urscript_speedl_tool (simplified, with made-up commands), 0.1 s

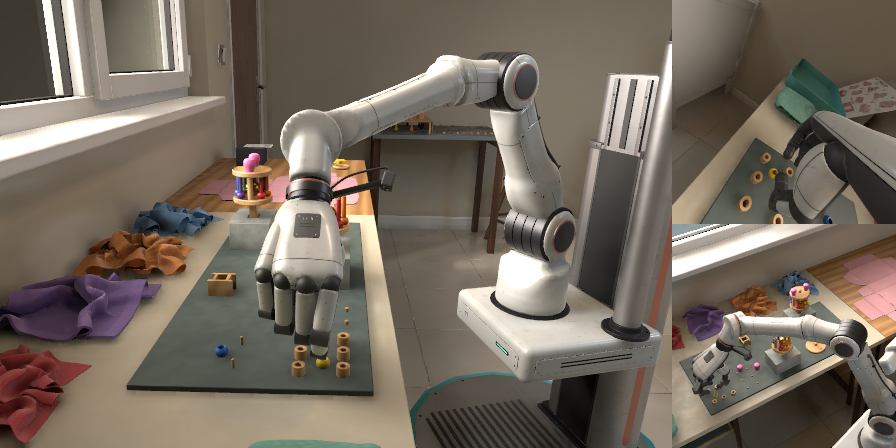R -16 366 617, 0 100 0, -4 0 -100, 14, tips 24 42 155, 25 92 157, 9 62 105, -14 57 94, -30 55 85. Base. Camera 410, 0 30 95, 100 -1 0

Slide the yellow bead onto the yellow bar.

speedl(in_tool([0.000, 0.000, 0.000, 0.00, 0.00, 0.00]), a=5)
rq_move(229)
set_thumb([0.000, 0.000, 0.000])
set_index([0.000, 0.000, 0.000])
set_middle([0.000, 0.000, 0.000])
set_ring([0.000, 0.000, 0.000])
set_little([0.000, 0.000, 0.000])
set_base([0.000, 0.000, 0.00])
